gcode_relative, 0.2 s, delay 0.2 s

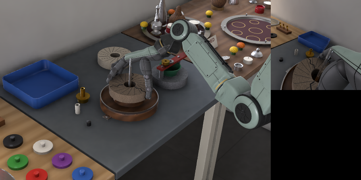R 251 -520 73, 31 13 -94, 49 -87 4, 115, tips 20 -16 146, 27 134 145, 4 133 147, -17 127 145. Base. Camera 871 519 854, -44 -71 -55, -86 50 4

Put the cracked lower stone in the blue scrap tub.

G91 G1 X0.5 Y-0.3 Z40.7
